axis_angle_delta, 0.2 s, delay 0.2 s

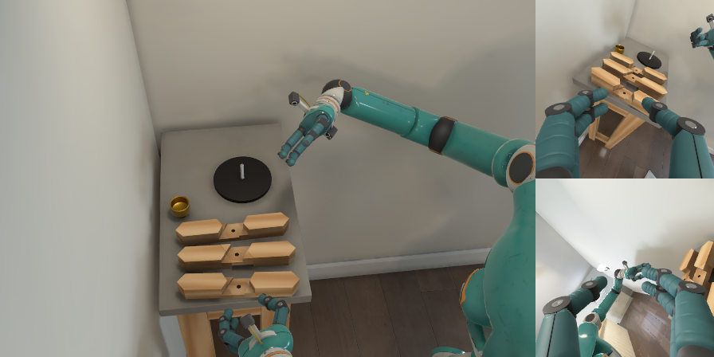R 545 -192 217, 20 96 17, 55 4 -84, 47, tips 0 -33 145, 12 31 146, -12 31 146. L 562 129 124, 49 -73 -47, -73 -64 23, 47, tips 0 33 146, 12 -31 147, -12 -31 147. Base. Camera 417 574 1047, 15 -62 -77, -97 -24 0

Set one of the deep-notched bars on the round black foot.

right position: 1.9 2.6 -4.5; rotation: -0.94 -0.09 -0.34 28.4; gripper: 4.7; thumb: 0.0 0.0 0.0; index: 0.0 0.0 0.0; middle: 0.0 0.0 0.0
left position: 0.9 -0.7 0.3; rotation: 0.53 0.23 0.82 13.5; gripper: 4.7; thumb: 0.0 0.0 0.0; index: 0.0 -0.1 0.0; middle: 0.0 -0.1 0.0
base: 0.0 0.0 0.0
